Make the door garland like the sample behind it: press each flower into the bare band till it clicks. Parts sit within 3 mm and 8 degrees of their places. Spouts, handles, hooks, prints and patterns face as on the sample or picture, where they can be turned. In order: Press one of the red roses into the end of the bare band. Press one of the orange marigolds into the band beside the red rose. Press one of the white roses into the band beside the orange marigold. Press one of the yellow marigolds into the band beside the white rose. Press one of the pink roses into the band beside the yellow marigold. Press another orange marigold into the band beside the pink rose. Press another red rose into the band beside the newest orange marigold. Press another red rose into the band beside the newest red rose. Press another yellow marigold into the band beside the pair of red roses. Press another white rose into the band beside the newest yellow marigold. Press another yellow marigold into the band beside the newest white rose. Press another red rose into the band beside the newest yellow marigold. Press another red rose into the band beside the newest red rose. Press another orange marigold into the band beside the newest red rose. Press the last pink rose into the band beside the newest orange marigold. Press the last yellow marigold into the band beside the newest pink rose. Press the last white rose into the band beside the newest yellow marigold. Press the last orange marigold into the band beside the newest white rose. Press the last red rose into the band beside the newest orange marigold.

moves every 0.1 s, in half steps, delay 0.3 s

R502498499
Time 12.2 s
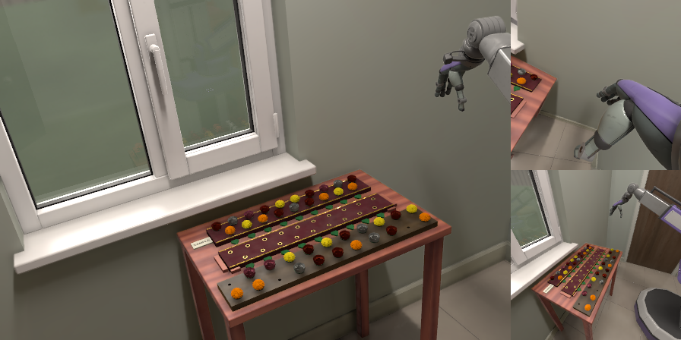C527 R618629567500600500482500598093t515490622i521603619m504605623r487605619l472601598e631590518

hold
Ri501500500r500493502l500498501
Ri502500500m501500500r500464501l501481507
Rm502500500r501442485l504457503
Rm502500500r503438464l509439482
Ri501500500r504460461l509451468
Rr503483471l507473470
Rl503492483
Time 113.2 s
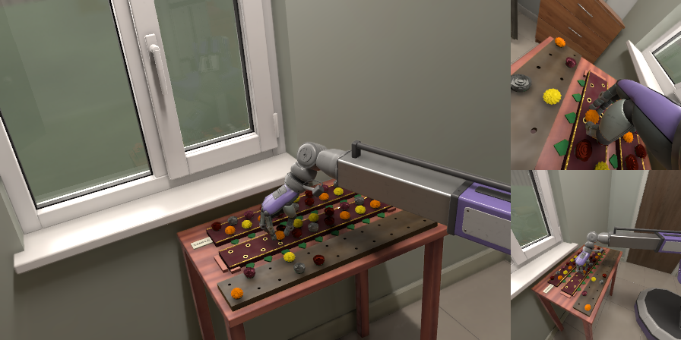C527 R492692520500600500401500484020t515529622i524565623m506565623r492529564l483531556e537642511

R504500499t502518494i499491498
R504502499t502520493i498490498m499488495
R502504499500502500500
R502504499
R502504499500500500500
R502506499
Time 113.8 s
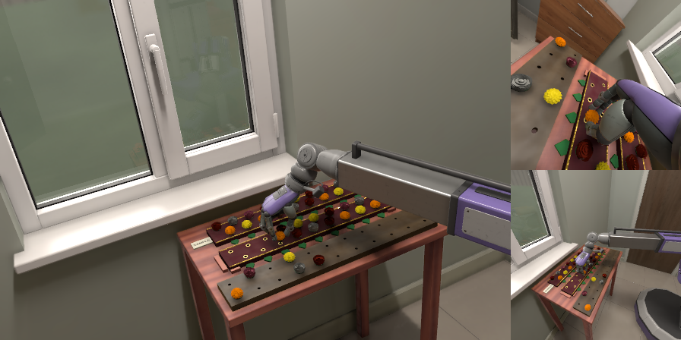C527 R492693520500600500401500484020t515529622i524564623m506564623r492529564l483531556e537643510

R502506499
R502508499
R502508499
R502508499
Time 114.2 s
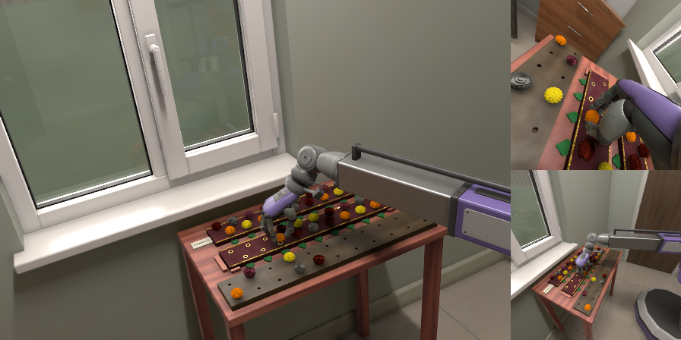C527 R492694520500600500401500484020t515529622i523564623m506564623r492528564l483531556e537645510

R502510499t502521492i499489497
R502510499t502523491i499488497m500487495
Rt503526490i498487497m500486494
Rt503527489i498486496m500485494
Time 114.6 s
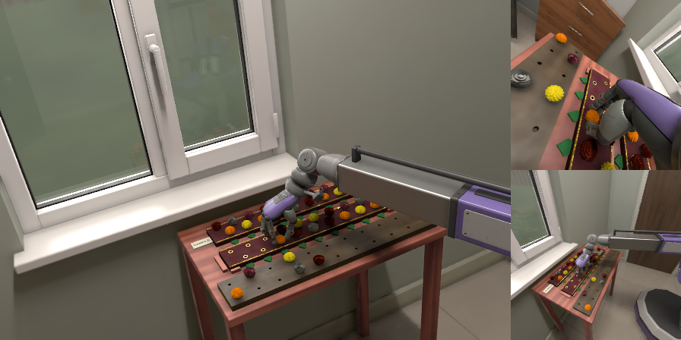C527 R492696520500600500401500484019t515530622i523564623m506564623r492528564l483531556e537646510

hold
hold
R504502499t501514495i498493498m499492497r500500499
R504498499t499500500i499500500m499500500r500500499l500500499
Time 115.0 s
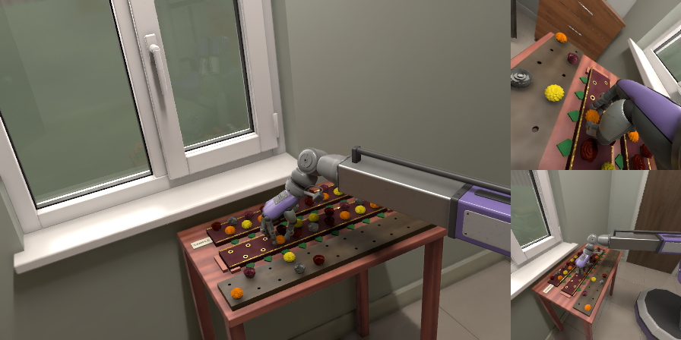C527 R492696520499600500401499484019t515530622i524563623m506564623r492528564l483531556e537646510

R504496499t500499500i500501500r499500500l500500499
R502494499m500501500r499500500l500500501
R502484499t500499500i500501500r500500501l500500501
R501474497m501501500r501500500
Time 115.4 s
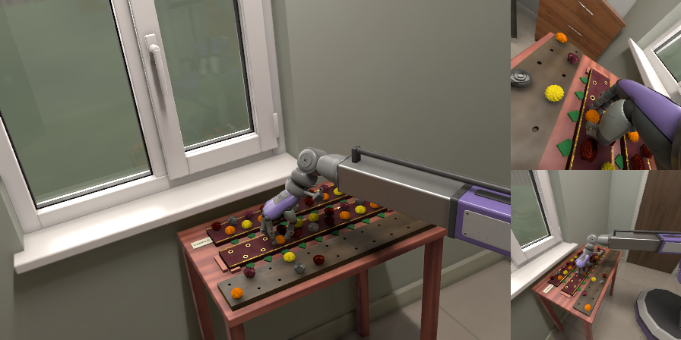C527 R492696520500600500401500484022t514528622i524565623m506565623r492528564l483531556e537646510

R499466492t500496499i499505500m501504499l500500501
R492466484t500492500i500509500m500508500r500500504l500500506
R479472467t500490500i500511500m500511500r499502509l500500509
R468478450i500508500l500500510
